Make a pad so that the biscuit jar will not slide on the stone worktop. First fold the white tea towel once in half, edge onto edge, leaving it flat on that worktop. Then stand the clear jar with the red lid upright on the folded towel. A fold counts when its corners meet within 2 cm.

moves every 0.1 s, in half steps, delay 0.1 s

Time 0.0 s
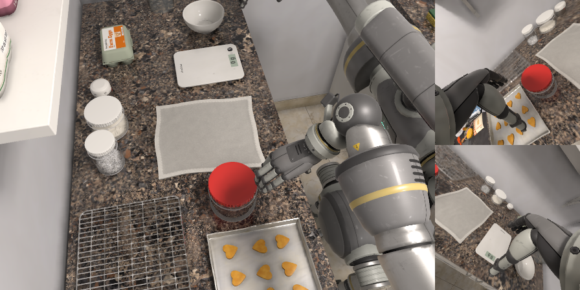C556 R521643457501600500401501484080t513490603i518589604m503590605r489590602l476588586e578657502 L524657335500600500599500516081t513510603i518411604m503410605r489410602l476412586e565630262

hold
R499504498t500503501i500497501m500496500r500496500l500497501 L499502504t500497501i500503501m500504500r500504500l500503501
R497510495t500507501i500493501m500493500r500493500l500495503 L499506510t500493501i500507501m500507500r500507500l500505503
R495522488t500510501i500490501m500490500r500490500l500493504 L498514522t500490501i500510501m500510500r500510500l500507504
R493534481500502500500t500511500i500490500m500489500r500490500 L495522534500502500500t500489500i500510500m500511500r500510500l500506503
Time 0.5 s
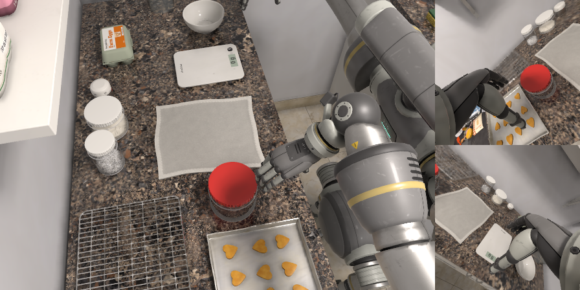C556 R520645456500600500401500484076t513495605i518583606m503584605r490584602l476584588e577658502 L523658336500600500599500516076t513505605i518417606m503416605r490415602l476416588e565630263

R489550474t500511500i500490500m500489500r500490500l501494503 L494532546t500490500i500510500m500511500r500511500l500506503
R485562465500502500500t500511500i500490500m500489500r500490500l501493502 L492540558500502500500t500490500i500510500m500511500r500511500l500507502
R484568460500504500500t500511500i500489500m500489500r500489500l500490502 L490544568500504500500t500489500i500511500m500511500r500511500l500509502
R484572460t500511500i500489500m500489500r500489500l500490500 L490546572t500488500i500511500m500511500r500511500l500510501e449500558
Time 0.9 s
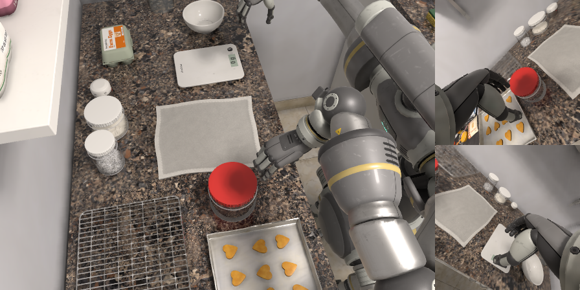C556 R517658449501600500401501486046t513510605i518568606m503568605r490569602l478572593e576665502 L522667349500600500599500514046t513491605i518432606m503432605r490431602l477428593e553631273

R484574460500504500500t500507500i500493500m500493500l499493499 L493548571500504500500t500489500i500507500m500505500r500507500l500508499e452502561
R485574463499504502500t501512498i500494499m500497499r500494500l500493498 L491548570t500497500i500505500m500505500r500505500e452508561
R485576463499504502500t500499500i500498500m500499500r500499500l500505499 L492552566502504501500t500497500i500504500m500504500r500504500e455516564
R485578465t500499500i500498500m500497500r500497500l500503500 L491558564502504501500t500495499i500504499m500502499l500502500
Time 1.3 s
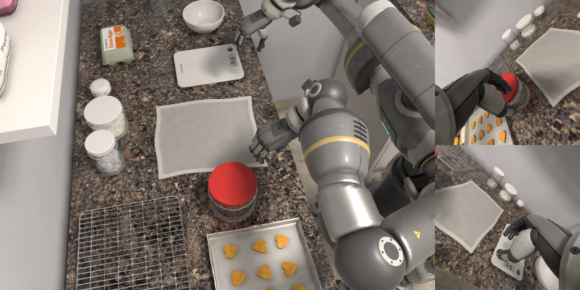C556 R514673441500600500401500489028t513520604i518560605m503562605r490561602l477563592e575668501 L520676363500600500599500512031t513482605i518439606m503439605r490439602l477436592e545631284

R490576470500502500500t500502500i500498500m500499500r500498500l500499500 L493560554t501480494i500511497m500505498l500503500
R492576477t502522494i500489497m500495498l500493500 L495564546t500499500i500501500m499500500
R492570483t499500500i500499500m500499500l500499500 L495564534i500497501m500500501
R494558490t500502500i500499500m500499500l500498500 L497556520
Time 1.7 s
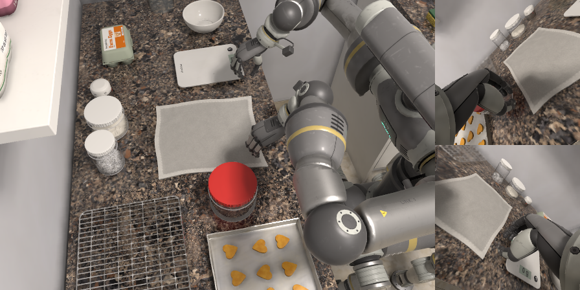C556 R512690435500600501401500490014t514529602i518553604m503558604r490559602l477562592e575671501 L519690374500600500599500510017t513473603i518445605m503442604r490441602l477439592e537637296

R497540495t499490502i500505501m500501501l500498500 L500540508e490516512
R499526498t500495501 L501526502t500502500
R500514500 L500514500
R500506500
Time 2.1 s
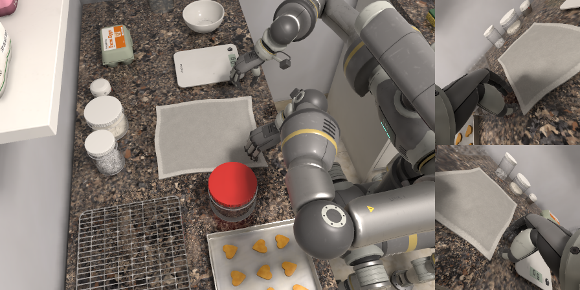C556 R511698434500600500401500490024t513521604i518558605m503559605r490559602l477561592e576677500 L518698376500600500599500510026t513480604i518442605m503441605r490441602l477439592e534642300

hold
L500500500
hold
R500506500 L500508500
R500518500 L499518502
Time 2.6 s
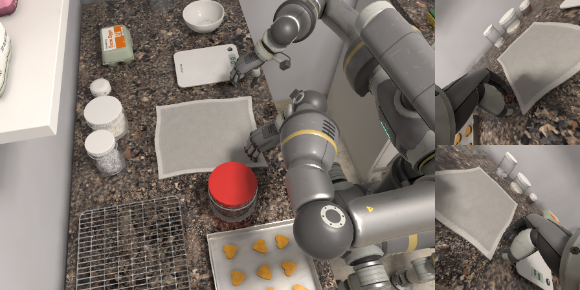C556 R511698434500600500401500490025t513521604i518558605m503559605r490559602l477561592e576678500 L518698376500600500599500510026t513480604i518442605m503441605r490441602l477439592e534642300

R498532499498500499500 L499532504
R498544499 L500544506
R500542500 L501542504
R500532500 L499530502
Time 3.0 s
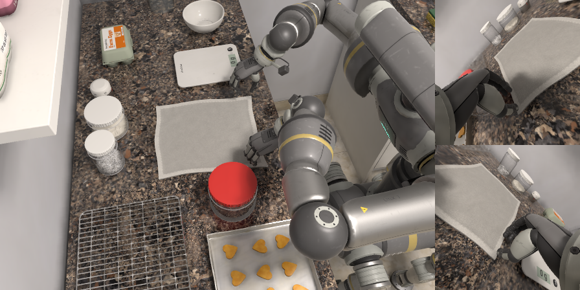C556 R511706434501600500401500490025t513521604i518558605m503559605r490559602l477561592e579685499 L518706377500600500599500510026t513480604i518442605m503441605r490441602l477439592e532648301

R500522500 L500522500
R502520501 L500520500e498504506
R502520501 L499518502e498504506
R502516501 L500516500
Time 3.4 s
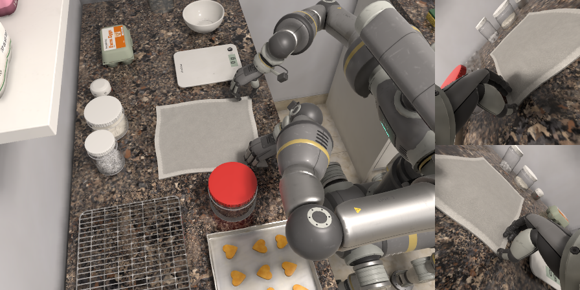C556 R511711434500600500401500490025t513521604i518558605m503559605r490559602l477561592e580687499 L518711377500600500599500510026t513480604i518442605m503441605r490441602l477439592e532650302

R500512500 L500512500
hold
hold
Rt500501500m500499500r500498500l500498500 Lt500498500i500502500m500501500r500502500l500502500
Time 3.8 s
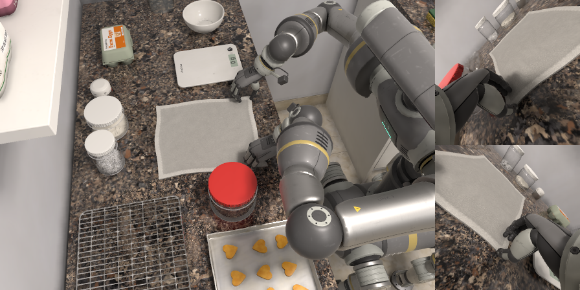C556 R511712434499600500401499490025t513521604i518558605m503559605r490559602l477561592e581688498 L518712377499600501599501511025t513480604i517442605m503442605r490441602l477439592e532651302

Rt500504500i500497500m500496500r500495500l500495500 Lt500496500i500504500m500504500r500505500l500505500
R500506500r500495500 Lt500496500r500505500
Rt500504500m500496500r500495500l500495500 Lt500496500i500505500m500504501r500505500l500505500
Rt500503500i500497500m500496500r500495500l500495500 Lt500496500i500505500m500503501r500505500l500505500
Rt500503501i500497501m500496501r500495500l500495500 Lm500504501r500505500l500505500
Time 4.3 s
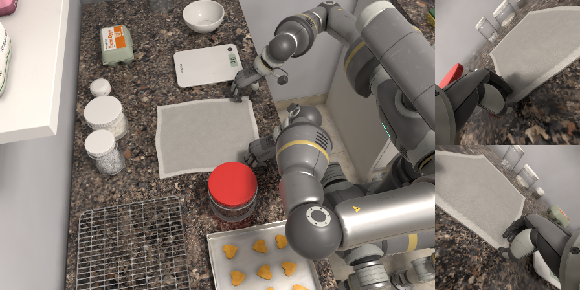C556 R511712434500600500401500490019t512524604i518556605m503555605r490554602l477556592e581688498 L518712377499600501599501511018t513476604i517445605m504446605r490447602l477444592e532651302

Rt500503501m500496501r500495500l500495500 Lt500496500i500505500m500504500r500505500l500505500
Rt500505500i500496500m500496500r500495500l500495500 L502506499t500496500i500505500m500504500r500505500l500505500
R500506500t500507500i500495500m500495500r500495500l500495500 Lt500496500i500505500m500504500r500505500l500505500
Rt500507499i500495500m500495500r500494500l500494500 Lt500496500i500505500m500504501r500505500l500505500
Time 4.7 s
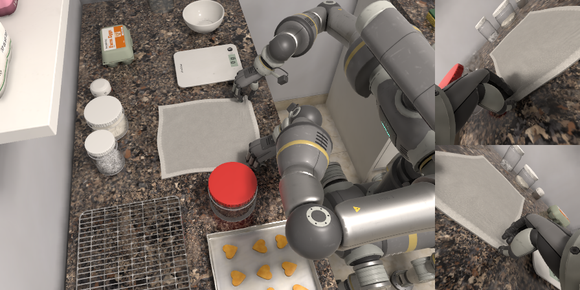C556 R511712434500600500401500490012t512526605i517552605m503551605r490547602l476549592e581688498 L518712377499600501599501511009t513472604i517451605m504451605r490453602l477450592e532651302

Rt500507499i500495500m500495500r500494500l500494500 Lt500495500i500506500m500504501r500506500l500505500
Rt500507500i500494500m500494500r500494500l501494500 L502508501t500494500i500506500m500504501r500506500l500505500
Ri500494500m500494500 Lt500493500i500507498m500505500l500505500
Rt500502499i500493499m500498499 Lt500492499i500503499m500506499
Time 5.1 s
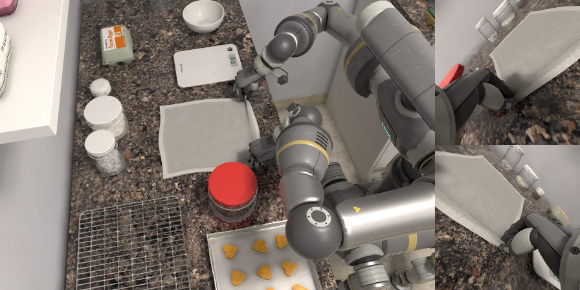C556 R511712434500600500401500490003t512531605i517547606m503547606r489540603l476542592e581688499 L518712377499600501599501511003t513470605i518455606m504455606r489460603l477457592e532651302

R502506501i500492498 L502508499t501485495i499509497m500504498
Rt502526490i499487495m500492496 Lt504468484i498519492m500509495
R500506500t505542478i498480490m501488494 L501508498t507455470i497527485m501513492
Rt508550465i497474484m501486492 L501506498t508453466i497529483m502514492
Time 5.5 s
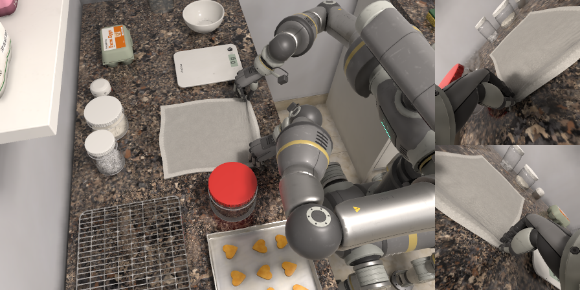C556 R511712434500600500401500490001t513530606i518544606m503544605r489538603l477540592e581688499 L518712377499600501599500510000t513469606i518456606m503457605r490462602l477460592e532651302

Rm501486492
Ri497472484 L500506500
Rt507547466
hold
hold
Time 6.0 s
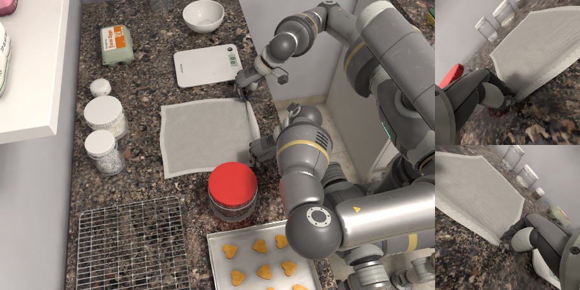C556 R511712434500600500401500490000t514535605i518546607m503543605r489538603l477540592e581688499 L518712377500600501599500511000t513468605i518456606m503458605r490462602l477460592e532651302

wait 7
R494500500 L494500498
R488492499 L488492499
R476478497 L476478497
R466462497 L466462495
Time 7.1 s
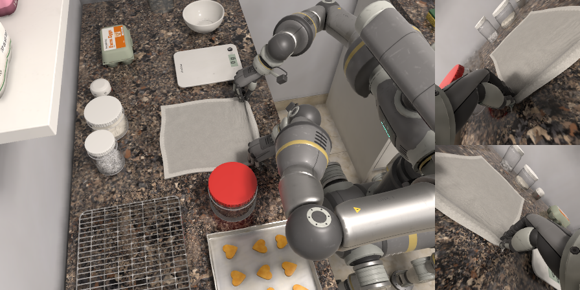C556 R510711434500600500401500490000t514535605i518546607m503543605r490538603l477540592e579687499 L517711377500600500599500510000t513467605i518456606m503459605r490462602l477460592e532650302

R459452497e454476494 L460452495
R455448498e446514479 L455448496
R449444496e436528468 L450444494
R444436493e426524461 L446438493
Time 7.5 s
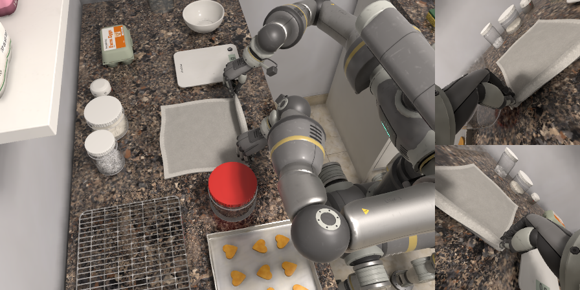C556 R502701433500600500400500490000t514535605i518546607m503543605r489538603l477540592e569682497 L509701376500600500599500510000t513467605i518456606m503459605r490462602l477460592e534645299

R440434492 L440434494
R433440494 L433442494
R427458494 L427460494e500486506
R425484492 L425486492e497498512
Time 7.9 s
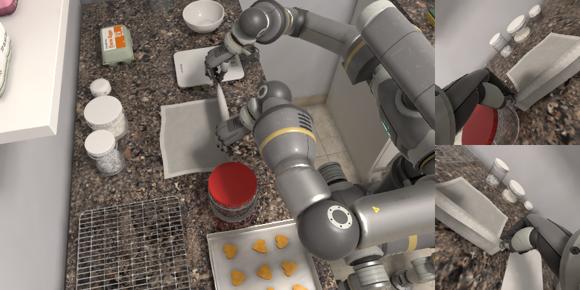C556 R486686432501600500401500490000t514535605i518546607m503543605r490538603l477540592e549686485 L493686375500600500599500510000t513467605i518456606m503459605r490462602l477460592e535639299

R427510492 L427512492e492514512
R433534494 L434536492
R439552496 L441552494
R443556495 L445556495
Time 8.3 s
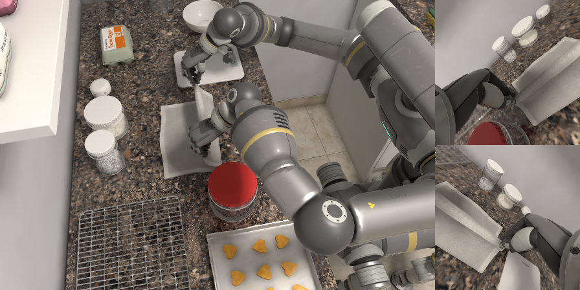C556 R473689430501600500401501490000t514535605i518546607m503543605r490538603l477540592e543688479 L480689373500600500599500510000t513467605i518456606m503459605r490462602l477460592e534642302

R448556494 L446558493499500502500
R447558496e488530470 L448558494
R449558496 L450556494
R455550496 L455550496
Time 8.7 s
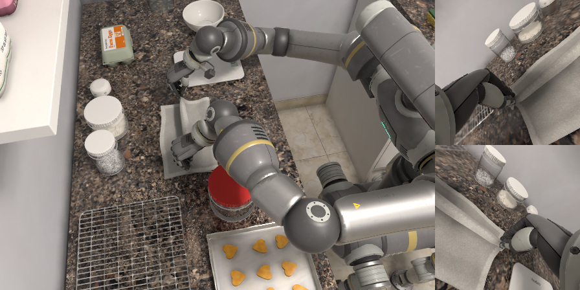C556 R461701429501600500401501490000t514535605i518546607m503543605r490538603l477540592e540694474 L468701372500600500599500510000t513467605i518456606m503459605r490462602l477460592e531651305

R468536497 L468536497e495518517
R480522497 L480524499
R488512497t506541471i497474486m501490494r500502500l499502500 L488512499t506458471i497525486m502510494r500498500l499498500
Rt502522488i498488494m500500498r499510501l498506501 Lt502477488i499510495m501499498r499490501l498492501
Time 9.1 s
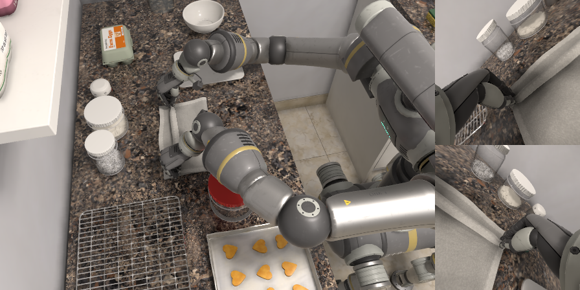C556 R453709428500600500401500490000t514535605i518546607m503543605r490538603l477540592e538697469 L460709372500600500599500510000t513467605i518456606m503459605r490462602l477460592e530655309

Rt499495498i499508499m500512500r499517500l497518501 Lt500503498i500491500m501487500r499483500l498485501
Rt499484500i500512499m500516501r499517500l501516500 Lt499514500i499485500m501484501r500483500l500484500
R499502502t499481500i501511498m501515501r501511499l501512499 L500502500t499516500i498486499m501485501
Ri500507499r501506499l501506499 Lt499516500i499491499m501492500r501494500l501494499
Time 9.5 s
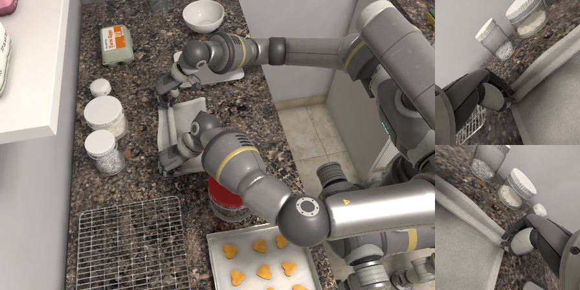C556 R453710428500600500401500490008t513532604i517553606m503553605r488553603l475554593e538697469 L459710371500600500599500510009t513470604i518448606m503448605r489447603l475447593e530656309

Rt500495500i500502500m501502500l501504499 Lt500507500i500498499m500498500l501496499
Rm500499500 Lt500500501
Rt500503500i500501500m499500500r500499500l501500500 Lt500497500
Rt501510499i500498500m500499500r500497500l500497500 Lt501492499i500502500m500501500r500503499l500502500
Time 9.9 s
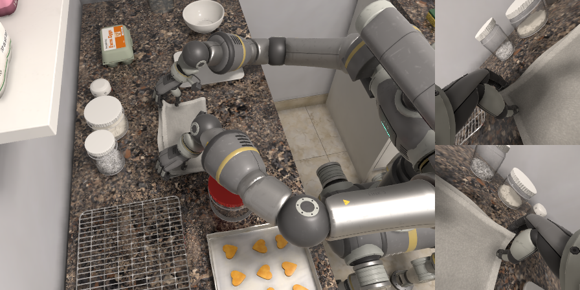C556 R452710428500600500401500490028t512519604i518560605m504560605r489559602l477561592e538697469 L459710371500600500599500510030t512483604i518441605m503441605r490441603l477440591e530656309

Rt501515497i500495499m500497499 Lt501485497i500506499m500504499r500505499l500505500
Rt501516496i500493499m500496499r500497500l500497500 Lt501484496i500508499
Rt501507498r500497500l500497500 Lt501491498i500505499m500504499r500504500l500504500
Rt499487503i500504501m500502501r500503500l500503500 Lt499511502i500495501m500497500r500496500l500496500
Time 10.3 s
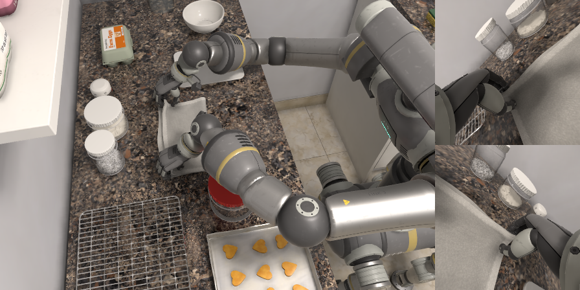C556 R452710428500600500401500490011t513532602i518555604m503557604r489556602l477558592e538697469 L459710371500600500599500510012t513469602i518446604m503444605r490445602l477443591e530656309

hold
Rl500504500 Lm500497501
hold
hold
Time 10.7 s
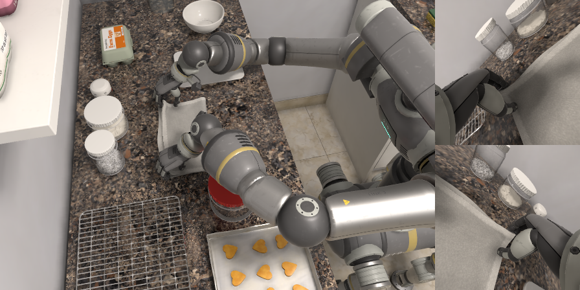C556 R452710428500600500401500490025t512521605i518559605m503559605r489559602l477560592e538697469 L459710371500600500599500510025t512479604i518442605m503441605r490441602l477440591e530656309

R498490499t500498500i500501500m500501500r500502500l500502500 L498488499t500503500i500498500m500498500r500497500l500497500
R496478499t500495500i500505500m500505500r500505500l500505500 L494476498t500506500i500495500m500495500r500494500l500494500
R494462498r500505500l500505500 L492458498m500495500
R495452496t501500500i499500500m501500500r500500501l501500500 L497444497t500501500i500499500m500499500r500499500l500499500
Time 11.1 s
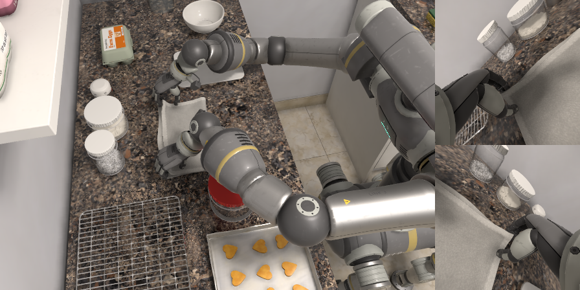C556 R452708428500600500401500490030t512518605i518561605m503560605r489561602l477563592e537696468 L459708371499600500599500510031t512482604i518439605m503439605r490438602l477437591e530655309

R505438489t500498500i500501500m500501500r500502500l500501500 L507428491t500503500i500497500m500497500r500498500l500498500
R520434479t500495500i500505500m500505500r500505500l500505500 L518420486t500506500i500494500m500494500r500495500l500496500e512452480
R536440460t500491500i500509500m500509500r500509500l500508500 L529412477t500509500i500491500m500491500r500491500l500492500e517446469
R546454446496500499500t500489500i500510500m500511500r500510500l501508500 L538414469t500511500i500490500m500490500r500489500l500493500e521452456
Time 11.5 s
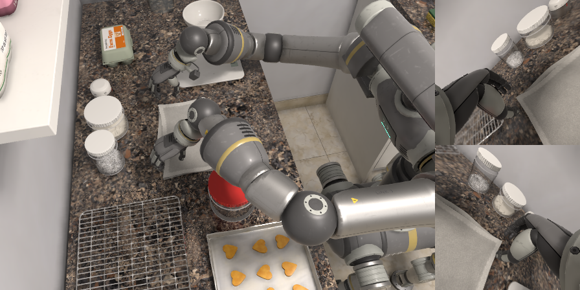C556 R453695426500600500401500490037t512515605i517564605m503564605r489565602l477566592e533691467 L460693369499600500599500510040t512487604i518434605m503434605r490434602l477432592e531647307

R548472441484500498500t500490500i500509500m500509500r500509500l501506500 L543438458510498501500i500492500m500492500l500495500e526472435
R545488442474500497500 L546464453522496502500e532492413
R549492435472500496500l500503499 L552482446530496504500l500498499e543508398
R553496428472500496500l499503499 L556494441534494505500l500498499
